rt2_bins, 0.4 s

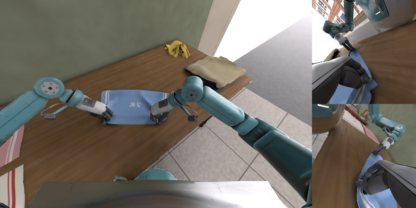R 395 -15 830, 0 0 -100, 2 100 0, 0, tips 18 47 121, 19 62 124, 3 47 124. L 399 245 831, 0 0 -100, 2 100 0, 0, tips 16 -48 123, 21 -61 124, 4 -55 125. Base. Head 0 55. Camera 170 0 1278, 57 0 -82, 0 -100 0

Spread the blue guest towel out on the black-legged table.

0 132 128 145 128 128 128 255 128 128 128 128 128 128 128 128 128 132 128 145 128 128 128 255 128 128 128 128 128 128 128 128 128 128 128 128 128 128
